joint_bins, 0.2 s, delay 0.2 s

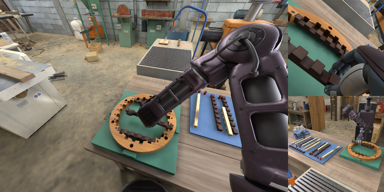R joints 118 12 -131 131 61 -74 148, 417 -32 97, 3 5 -100, 92 -39 1, 16, tips 13 24 105, 20 53 105, 6 52 106, -9 35 47, -18 35 42. Torso joints 591. Base. Camera 133 0 536, 71 1 -70, 2 -100 0

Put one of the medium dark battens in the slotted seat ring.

125 120 131 128 128 126 131 4 128 128 128 128 128 128 128 128 128 128 128 128 128 128 128 128 128 128 128
